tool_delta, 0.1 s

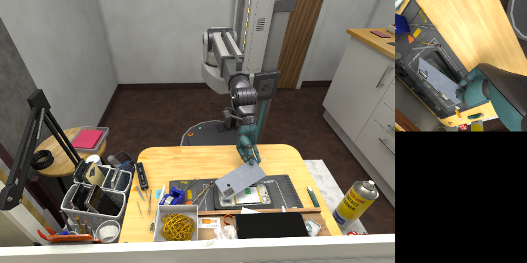R 186 581 523, 25 31 -92, -15 95 28, 0, tips 17 48 119, 22 61 123, 5 58 122, -13 63 119, -29 70 108. Camera 683, 0 64 76, 100 0 0

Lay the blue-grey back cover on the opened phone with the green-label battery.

R494512516500504501500t500505498i500497500m500498499l500500500
